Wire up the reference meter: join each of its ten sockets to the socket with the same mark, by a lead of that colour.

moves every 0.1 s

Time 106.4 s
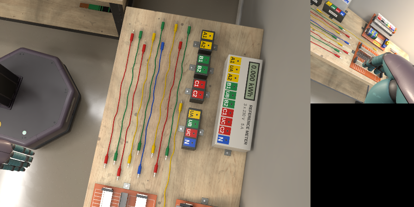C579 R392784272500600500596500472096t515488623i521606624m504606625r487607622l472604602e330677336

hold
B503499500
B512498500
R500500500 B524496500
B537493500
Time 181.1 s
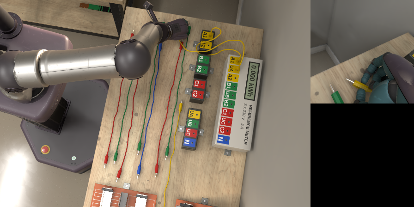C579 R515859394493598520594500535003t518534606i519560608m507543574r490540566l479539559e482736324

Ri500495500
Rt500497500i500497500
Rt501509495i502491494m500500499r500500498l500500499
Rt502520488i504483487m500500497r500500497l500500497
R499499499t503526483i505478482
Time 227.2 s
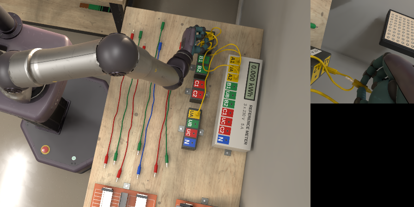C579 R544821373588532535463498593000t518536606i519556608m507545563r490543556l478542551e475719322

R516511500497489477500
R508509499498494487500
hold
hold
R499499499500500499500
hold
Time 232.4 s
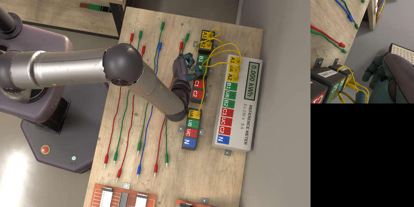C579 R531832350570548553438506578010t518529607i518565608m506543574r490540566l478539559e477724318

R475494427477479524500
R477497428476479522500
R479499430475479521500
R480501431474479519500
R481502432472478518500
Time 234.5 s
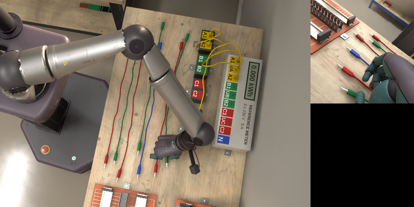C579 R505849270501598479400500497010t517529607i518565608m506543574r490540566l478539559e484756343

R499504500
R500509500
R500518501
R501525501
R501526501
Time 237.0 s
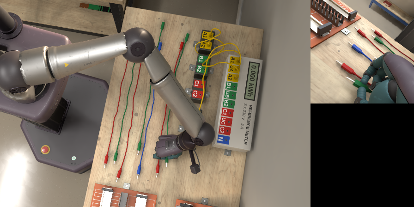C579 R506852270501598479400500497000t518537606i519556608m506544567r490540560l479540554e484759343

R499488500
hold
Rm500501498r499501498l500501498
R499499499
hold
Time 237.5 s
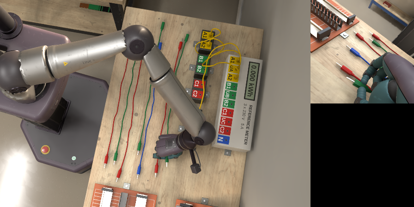C579 R506849270501598479400500497000t518537606i519556608m506544564r490541557l478541552e484757343

Rm500501499r500502499
hold
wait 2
R500488501501502498500
R503474504503505495500
R511456512507508490500
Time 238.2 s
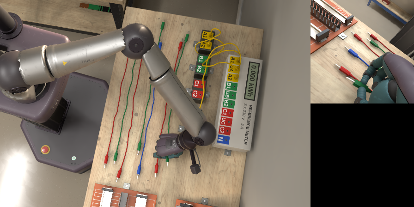C579 R506847270502598480400502499000t518537606i519556608m506545563r490543556l478542551e483754344

R520446522511511485500
R531442533516513481500
R538445542522515478500
R545452548527517476500
R549458552532518475500
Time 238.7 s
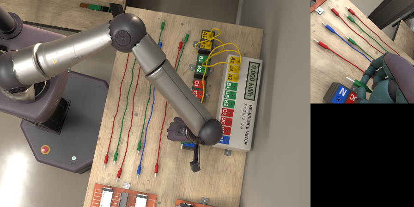C579 R522824287529595503407528524000t518537606i519556608m506545563r490543556l478542551e479732341

R551465554536519476500
R552470555538519477500
R552476555541518478500
R552480554542517478500
R551486553544516478500
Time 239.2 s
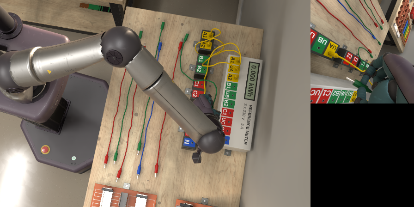C579 R543813308559573534426533559000t518537606i519556608m506545563r490543556l478542551e476722328

R551492553544515479500
R549501552543513479500
R546509549540511479500
R535517537531508483500
R523521524521505488500
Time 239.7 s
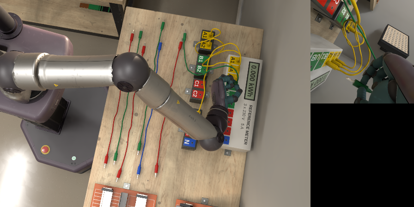C579 R566812330583525550446509584000t518537606i519556608m506545563r490543556l478542551e481734316

R511517512511503493500
hold
hold
hold
R499501499501500500500
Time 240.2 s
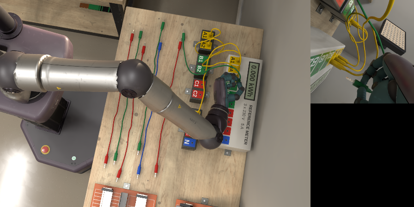C579 R568815332585517550448506585000t518537606i519556608m506545563r490543556l478542551e483741314

R499500499
hold
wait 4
R499503500
R498509500
R498518501499500501500
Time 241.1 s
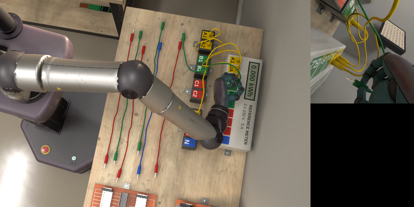C579 R568816332585517551448505585000t518537606i519556608m506545563r490543556l478542551e483742313

R498523500
R499523500
R499520500
R499515500
R498511500
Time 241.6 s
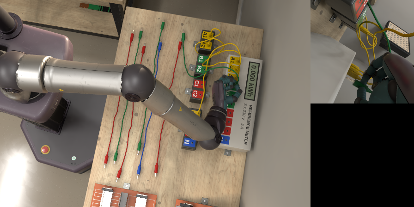C579 R568825332584518550448505585000t518537606i519556608m506545563r490543556l478542551e484749313

hold
hold
R499500499
hold
hold
hold
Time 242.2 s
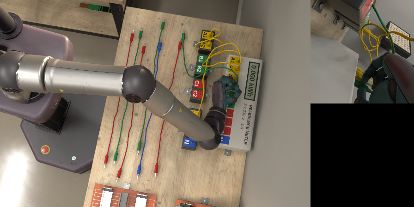C579 R568827332584518550448505585000t518537606i519556608m506545563r490543556l478542551e484750312

hold
R499501499
R498503499
R498507499
R498509499
R498512499
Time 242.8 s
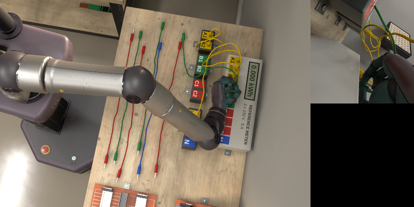C579 R568828333584518550448505585000t517537606i519556608m506545563r490543556l478542551e484752312

R498513499
R498513499
R498515499
R498514499
hold
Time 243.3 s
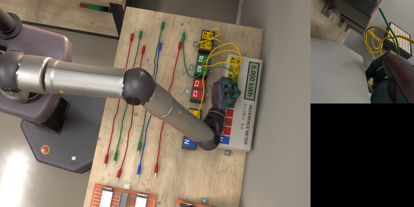C579 R568831332584517551448505585000t514537605i518556608m506545563r490543556l478542551e485754312

R498506499
R498500499
R498499500
hold
hold
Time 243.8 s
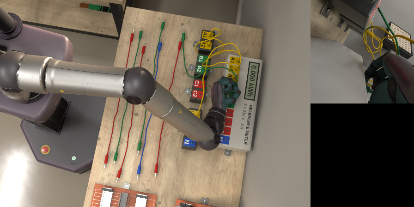C579 R568830332584519550448505585000t516537606i519556608m506545563r490543556l478542551e485753312

hold
R499500499t503514492i503485491
R499499499t499500500i500499500
Rt500498500i500502500
R499497500t500496500i500504500
R499493500t501494500i499507499m500499503r500499502l500499501
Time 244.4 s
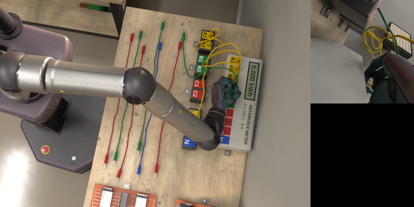C579 R568830332584519550448505585003t515534606i518559609m506545563r490543556l478542551e485753312

R499487500t502494500i499507499m500499506r500496504l501497503
R498483500t502498500i500504499r500499505l500499504
R498483499i500500499m500500506r500499503l500499503
R499487499i500499500m500500505r500501505l500501504
R499493499i500499500m500499505l501499504
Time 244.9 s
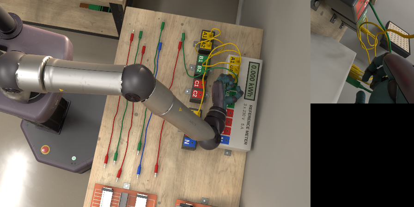C579 R568825332584518550448505585009t517530606i518564607m506544571r490541561l478540555e484748313

Rm500500502l501499504
Rt500504500i500495500m500500502r500499503
hold
Rt500504500i500495500
Ri501495500
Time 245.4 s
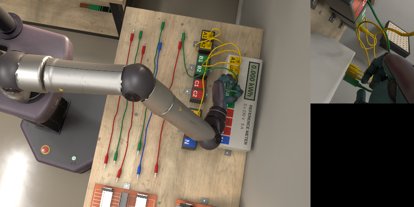C579 R568824332584518550448505585003t517534606i518559608m506544574r490540566l479539559e484748313

Rt500502500i501495500
Ri501495500
Rt500502501i500495500
Rt500503501i500496500
Rt500503500i500501500
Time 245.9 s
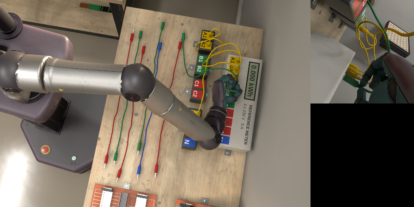C579 R568824332584518550448505585000t517536607i519553608m506544574r490540566l479539559e484748313

Rt500499499i500499499
Rt501503497i501494497m500500499r500500499l500500499
Rm500500498r500500498
Rm500500498l500501498
Rm500500498r500500498
hold
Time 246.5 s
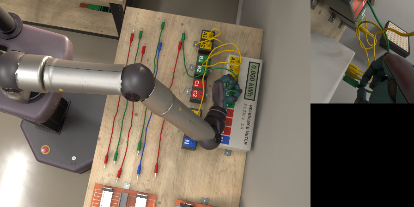C579 R568824332584518550448505585000t518537606i519552608m506544571r490540563l478540557e484748313

hold
R499502499
R499505499
R498508499
R498510499
R498512499
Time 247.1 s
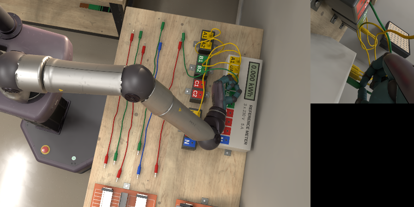C579 R568825332584518550448505585000t517537606i519552608m506544571r490540563l478540557e484749313

R498512500t501504499i501495497
R498512499t501505498i501494496
R498512499
Rt502506498i502493496m500500499r500501499l501500499
hold
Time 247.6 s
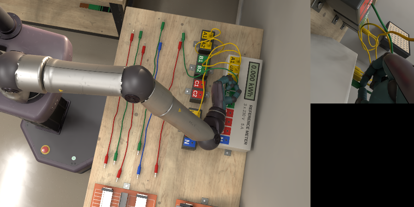C579 R568826332585517551448505585000t517537606i520553609m506544571r490541563l479540557e484751312

Rt502507497i502491495
hold
R499507499t501509496i500490494m500500499r500500499l500500499
R499501499
R499499499t501508496i501491494
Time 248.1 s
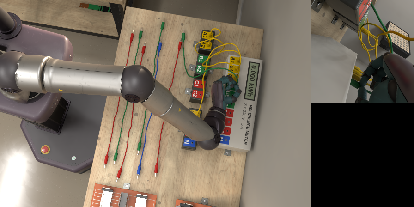C579 R568826332584518550448505585000t517537606i520553609m507544570r490541562l479540556e484750312

R498498499t501502499i500499497m500500502r500500502l500500502
Rt501495501i499508499m500500504r500499503l500499503
R497498499t500492502i498511499m500500504l500499504
R495493498502503500500t500490503i498511500r500500502l500500502
R491484497505508501500t500495500i499506500r500500502l500500501
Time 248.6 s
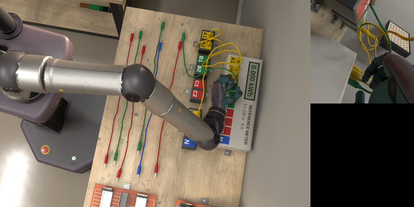C579 R567825332585518549449504586010t518529608i518564607m507544574r490540565l479539559e484749313

R487474497510516503500t500499499
R482466499515525505500
R479463503517532506500i500499500
R476463508518538508500
R473465514516541509500
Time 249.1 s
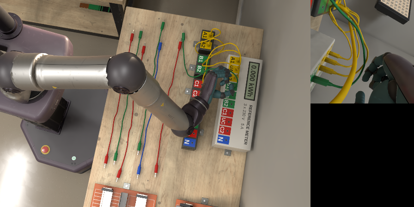C579 R561811332597517516487482598010t518529607i518564607m507544574r490540566l478539560e479729314

R471469520514542511500
R469474525511541513500
R468480530509539514500
R468486533509536516500
R468491537509533516500
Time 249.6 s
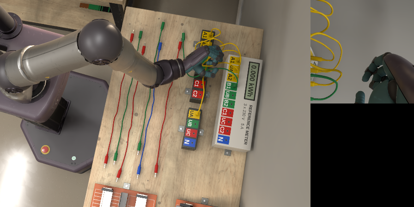C579 R549803342587536467544471585010t518529607i518564607m507544574r490540566l478539560e467707325

R468497540512531517500
R468503545515530519500
R469510548520530520500
R469517551524530521500
R470527552527529522500
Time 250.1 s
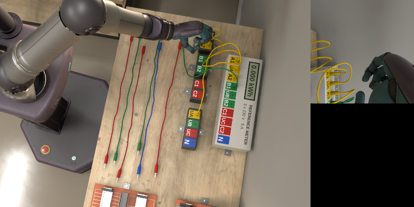C579 R536807360555567450581470550010t518529607i518564607m507544574r490540566l478539560e458700340

R471535551529529523500
R473545548528528524500
R476555544526527523500
R480562537522524521500
R485567529517520518500
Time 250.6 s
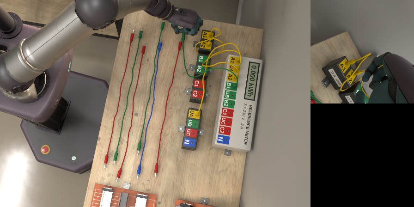C579 R525829380514593467599488507010t518529607i518564607m507544574r490540566l478539560e464709347

R490563519512515514500
R493554510507510510500
R496538504504506506500
R498521501
R499508500
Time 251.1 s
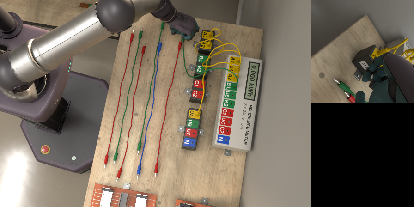C579 R523847384499597475600500494010t518529607i518564607m507544574r490540566l478539560e473723350

hold
R499499499500500500500
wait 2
R500502499507500500500
R500507498515500499500
R501515497525500499500
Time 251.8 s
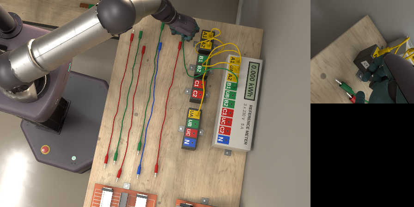C579 R523848385499598481600500494010t518529607i518564607m507544574r490540566l478539560e473724349

R500522496532499499500e518514456
R499526497532499499500
R498526498526499500500
R498520500517500500500t500505500i500495500
R498511501509500500500
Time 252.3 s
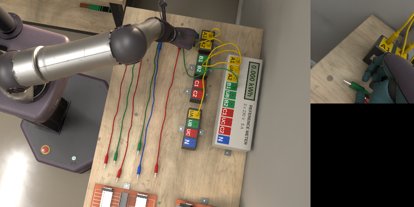C579 R524858385500598518600500495008t518530607i518563608m507544574r490540566l478539560e480732331

Rt500503500
Rt500497500i501495500
Ri501495500
Rt500501499i500498499r500500499
Rt501512494i502492494m500500498r500500498l500500498
